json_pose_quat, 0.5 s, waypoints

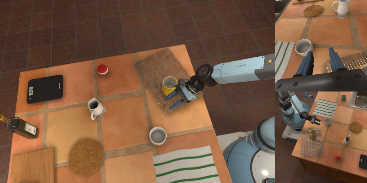R 361 571 154, -19 77 -62, 97 24 0, 42. Camera -14 737 1090, 45 -2 -89, -16 -98 -6
{"arm": {"position": [0.361, 0.571, 0.154], "rotation": [0.345, -0.556, -0.707, -0.270], "gripper": 0.042}}

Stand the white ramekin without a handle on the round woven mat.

{"arm": {"position": [0.287, 0.637, 0.072], "rotation": [0.359, -0.525, -0.725, -0.263]}}
